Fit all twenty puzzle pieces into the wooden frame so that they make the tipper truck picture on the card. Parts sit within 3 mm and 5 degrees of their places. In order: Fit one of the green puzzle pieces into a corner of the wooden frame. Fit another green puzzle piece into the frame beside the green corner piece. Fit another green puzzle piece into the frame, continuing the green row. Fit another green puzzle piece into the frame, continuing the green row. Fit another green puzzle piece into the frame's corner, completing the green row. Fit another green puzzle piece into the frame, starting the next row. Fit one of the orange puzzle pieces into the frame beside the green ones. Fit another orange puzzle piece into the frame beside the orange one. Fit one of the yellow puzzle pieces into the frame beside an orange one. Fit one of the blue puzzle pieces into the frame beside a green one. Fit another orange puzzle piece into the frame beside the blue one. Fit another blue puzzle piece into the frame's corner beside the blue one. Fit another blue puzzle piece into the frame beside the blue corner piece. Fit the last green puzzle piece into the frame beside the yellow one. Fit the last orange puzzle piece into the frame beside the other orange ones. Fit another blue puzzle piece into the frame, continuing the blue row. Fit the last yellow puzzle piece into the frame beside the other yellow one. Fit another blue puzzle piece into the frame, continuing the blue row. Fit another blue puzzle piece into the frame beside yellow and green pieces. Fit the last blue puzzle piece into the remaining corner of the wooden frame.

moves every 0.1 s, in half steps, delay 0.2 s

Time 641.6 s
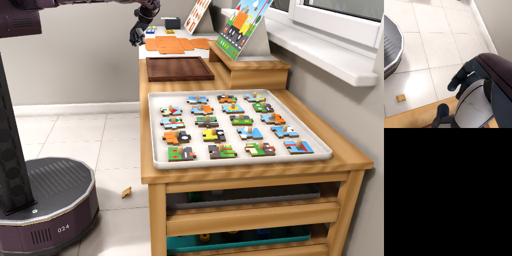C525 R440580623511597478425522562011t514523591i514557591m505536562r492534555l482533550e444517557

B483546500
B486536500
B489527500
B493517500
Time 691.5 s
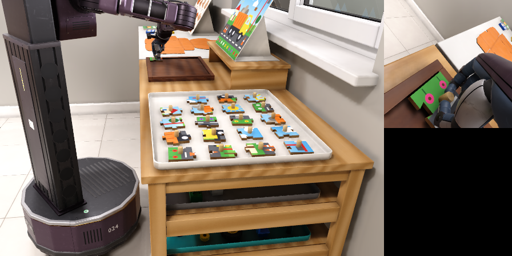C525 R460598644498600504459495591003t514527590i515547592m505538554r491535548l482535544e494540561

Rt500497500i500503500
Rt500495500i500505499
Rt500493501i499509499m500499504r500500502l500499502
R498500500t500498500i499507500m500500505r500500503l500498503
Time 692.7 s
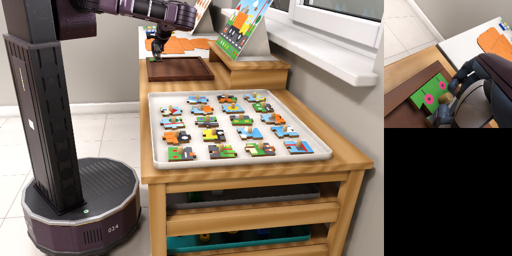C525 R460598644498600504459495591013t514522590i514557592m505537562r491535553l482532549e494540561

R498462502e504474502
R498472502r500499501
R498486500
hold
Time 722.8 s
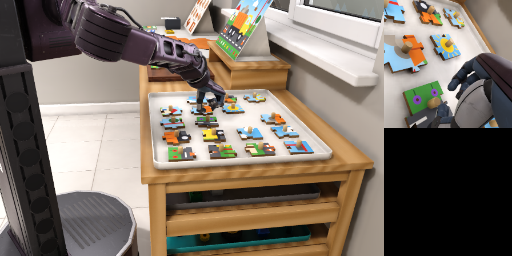C525 R516595472500600500579500562012t515522591i514557591m505536562r491534556l482533550e460528406

hold
hold
R500500504
R502500506
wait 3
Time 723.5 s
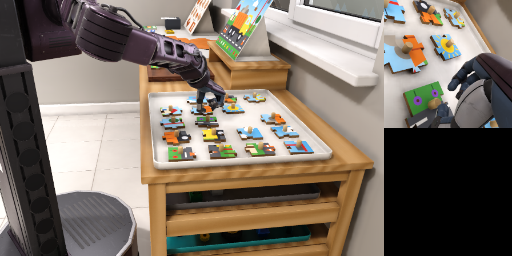C525 R516595472500600500579500562012t515522591i514557591m505536562r491534556l482533550e461528406

R498510500e498508500
R498524500t500501500i500499500
R500530500t500503499i500497499m500500499r500500499
R500530502t500504499i500496500m500501500r501500500
R500520502t500504500i501495501r501500500
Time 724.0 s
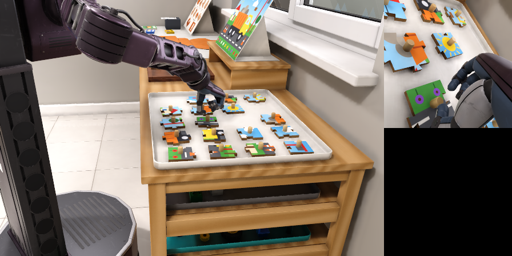C525 R516597472500600500579500562012t515522591i514557591m505536562r491534556l482533550e461530407

R500512502m500500501r500500501
Ri501495500r499500500
Rt500502500i500494500
Rt500502500
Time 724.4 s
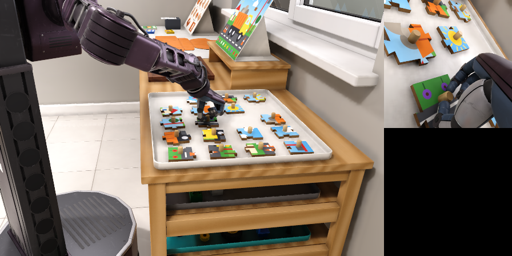C525 R516602472500600500579500562005t515526591i515552592m506537562r492534556l482533550e463530408

Rt500499499i500499499
R498500502t500502498i501497497m500500498r500500498l500500499
R498490502m500500497l500500498
R500474502t501505498i501496498r500500497
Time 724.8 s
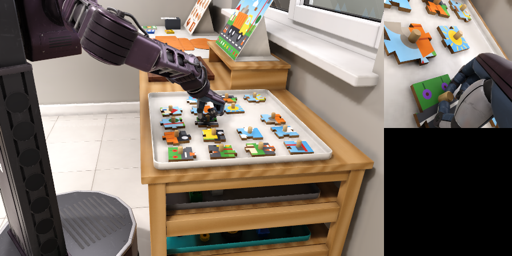C525 R516602472500600500579500562004t514526591i515549592m506536563r491534555l482533550e463530408

R495456512500496500500m500500497l501500498
R490442527500490500500m500500497r500500498l501500498
R481446553500480500500t500504499r500500498
R471462580500470500500t500503499m500500497r500500498l500500498e537498520
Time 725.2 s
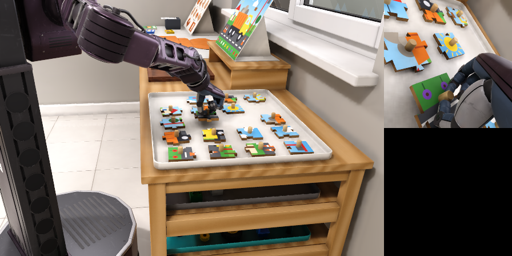C525 R515596473500600500578500563002t515527590i516548591m506536559r491534553l482533547e462529407

R462480600500464500500t500502499i500498499r500501498e556502534
R459492608500460500500m500501499l500501499
R459498608500460502500m500500501r500501500
R457500610500460502500l500500501
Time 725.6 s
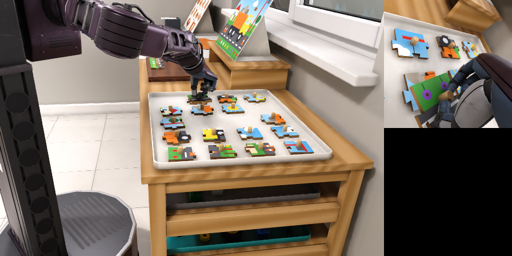C525 R509589489500600500563500578002t514527590i516548591m506537555r492534550l482533545e468528410

R459500608500462500500
R459500606502460500500
R459500606502460500500
R459498606500462500500e566488596
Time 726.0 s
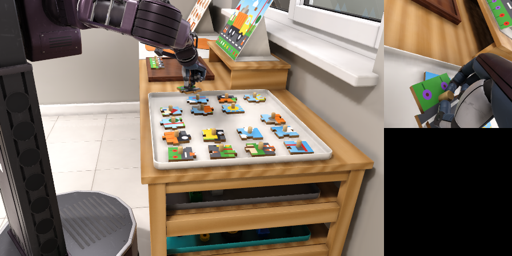C525 R501589511500600499539500592002t514527590i515548591m506536557r492535550l482534546e484526423

R459498606500462500500t501503499i501497499e559486606
R459498606500460500500i501496499l500500499e549486609
R457500608502460500500t501504499m500501499r500501499l500501499e541490611
R457500606502460500500i500495498m500501498r500501498e529486616
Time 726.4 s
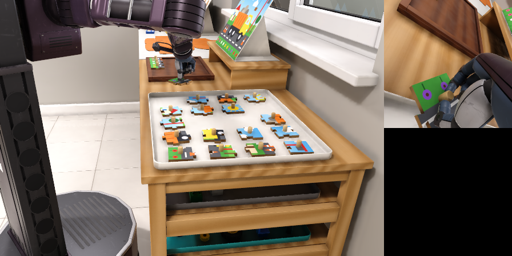C525 R493589532500600499513501599002t515527590i516548592m506536557r492535551l482534546e497524443

R459500606502460500500t500505499l501501499
R459498606502460500500
R459496606502462500500
R459498606500462498500
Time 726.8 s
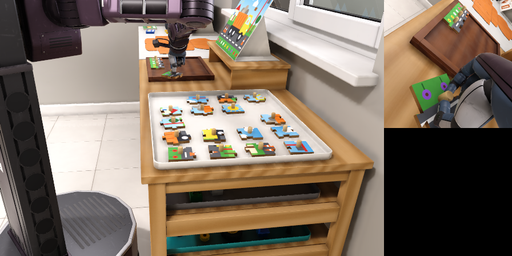C525 R485589553500600500484500599002t515527590i515547592m506537555r492535549l482535545e504521467

R459498604500462498500
R457500606502460500500
R457498604502462500500
R460500598502464500500
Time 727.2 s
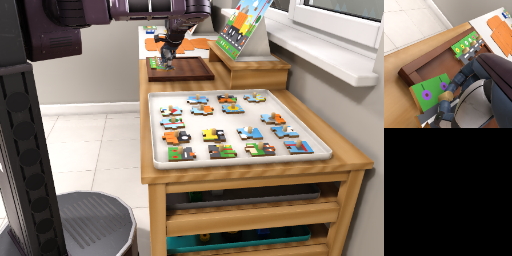C525 R477589575500600499459501591002t514528591i515547592m506537555r492535549l482535544e503522491

R464502588502466500500e458532590
R469510574502472500500
R479516553502480498500
R486524529502488498500
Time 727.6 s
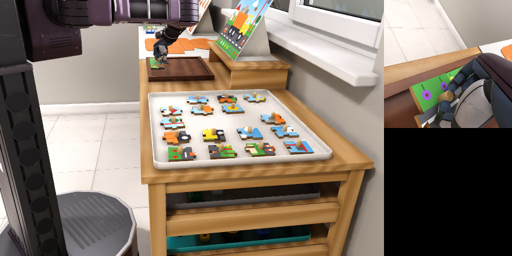C525 R469589594499600500437500578002t514528591i515547592m506537555r492535549l482535544e495529512

R493522514
hold
Rt501503499i501497499
Rm500500501r500500501
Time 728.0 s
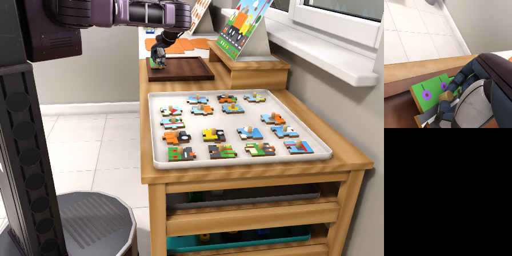C525 R467594600499600500431499573002t514528591i515547592m506537555r492535549l482535544e490534520

Rl500499501
Ri500497498m500499502r500499501
Rr500499501
R498498498
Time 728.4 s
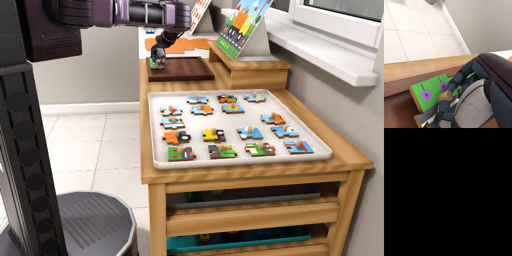C525 R467594600500600501432499573003t515527591i516548592m506537555r492535550l482534545e490535520

hold
hold
hold
R500504500500504502500
R500510500500508502500
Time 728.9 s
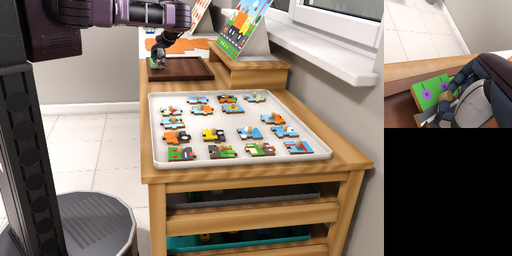C525 R467594599500600501432499573002t515527591i515548592m506536557r492534550l482534545e490534520

R500512500
R498510500
R498506500
R498506500
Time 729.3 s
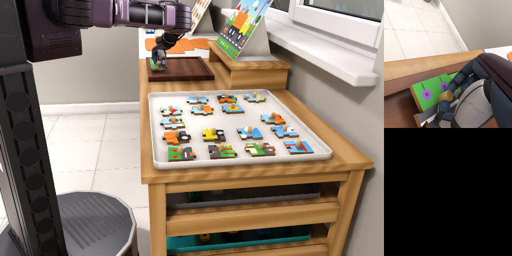C525 R467596599499600501434499575002t515527591i515548592m506536557r492534550l482534545e490535519

R498508500
R498508500
R498506500
hold
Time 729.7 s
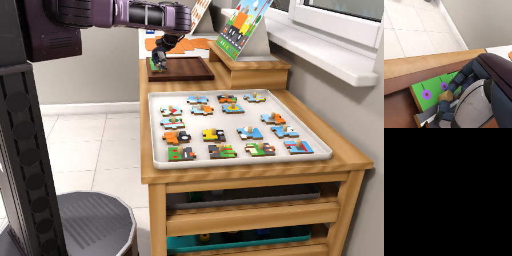C525 R467597599499600501434499575002t515527591i515548592m506536557r492534550l482534545e490537520

hold
hold
R498502502500502500500
R498506504t500502499
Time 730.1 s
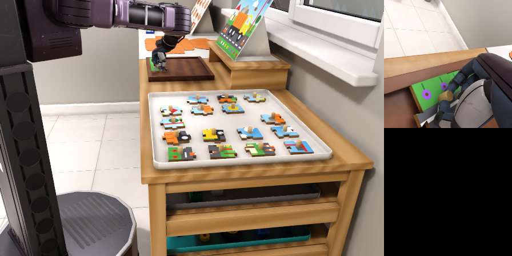C525 R467598599499600501434499575002t515527591i515548592m506536557r492534550l482534545e490537520

Rt500501500i500499500
Rt500499500i500501500
R498500500t500497500i500503500
Rt500495500i499505500
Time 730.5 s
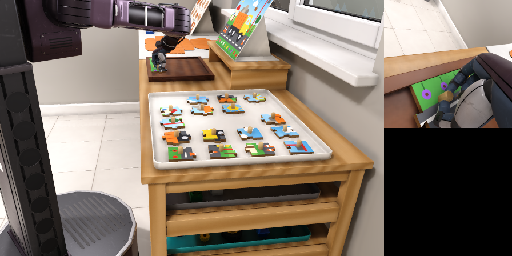C525 R467599600499600501435499576003t515527591i515548592m506536557r492534550l482534545e489538520

Rt500492501i499509499m500500503r500500502l500500501
Rt500497500i499506500m500500504r500499504l500499503
Rm500500504l500499503
Rm500500503l500499503
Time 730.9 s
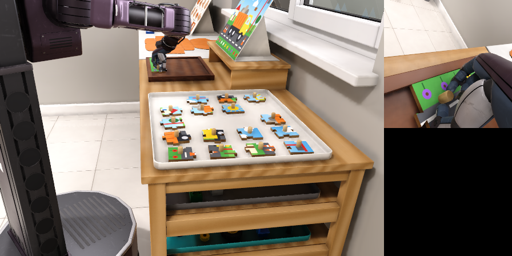C525 R467599600499600501435499576013t515521591i514555592m506536558r492534551l482534546e489538520

Rr500500502
R498496500t500501500
R498480500
R498462496
R502452472500504500500e526460468
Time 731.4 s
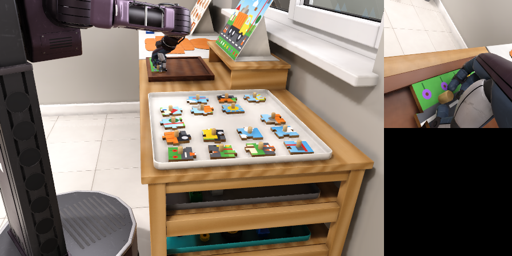C525 R467599600499600501435499576013t515521591i514557592m506536562r492533555l482532549e489538520

R507454444500508500500e540452442
R513468415500512500500e547456419
R515484395500512500500e546466403
R515496385500514502500e541474394
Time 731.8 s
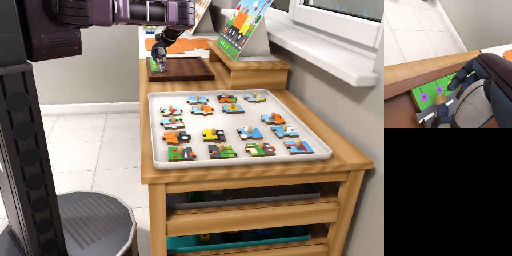C525 R468591595499600501437499578012t515522591i514557592m506536562r492534555l482532550e494531514

R517500385498514502500e533474390
R517502385498514500500
R517500385498514500500
R515500385498514500500
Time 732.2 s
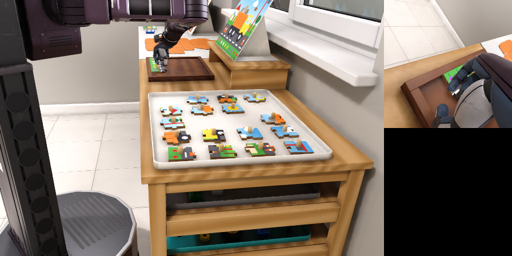C525 R472589573499600502445498583012t515522591i514557592m506536562r492534555l482532550e502524493

R517502385498514500500
R517502385498514500500
R517500385498514500500
R517500387498514500500e464502373
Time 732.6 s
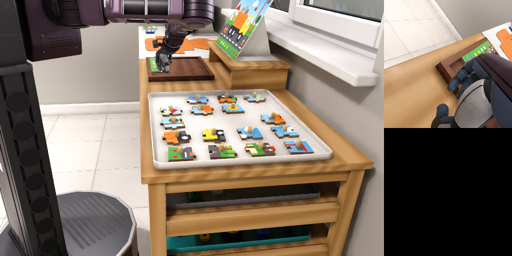C525 R476589550499600502453498588012t515522591i514557592m506536562r492534555l482532550e504522469

R517502385498514502500
R517502385498514500500
R517502385498514500500
R519500385498514500500
